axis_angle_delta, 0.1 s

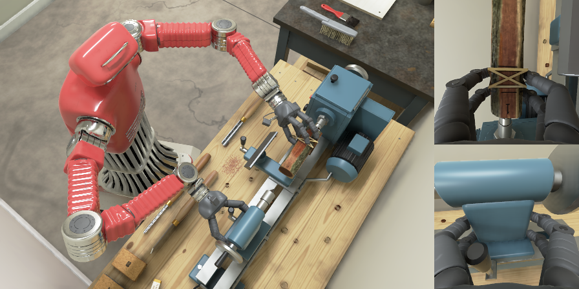R 606 -397 164, 82 -48 -30, -51 -86 0, 89, tips 18 -62 146, 18 43 147, -18 44 147, -18 -61 146. L 774 -89 229, 69 -71 -13, -12 6 -99, 43, tips 18 29 146, 18 -30 146, -18 -28 146, -18 27 145. Camera 626 -639 1252, -12 43 -90, 98 20 -3

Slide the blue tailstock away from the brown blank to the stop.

right position: -0.5 -1.2 -0.1; rotation: 0.24 -0.14 -0.96 0.8; gripper: 7.4; thumb: 0.0 3.7 -0.1; index: 0.0 -3.9 -1.0; middle: 0.0 -4.3 -1.1; ring: 0.0 5.3 -0.6
left position: 0.0 0.1 0.1; rotation: -0.81 0.25 0.54 0.1; gripper: 2.8; thumb: 0.0 -2.7 -1.1; index: -0.2 4.1 -1.9; middle: -0.2 3.9 -1.9; ring: -0.2 -3.6 -1.6
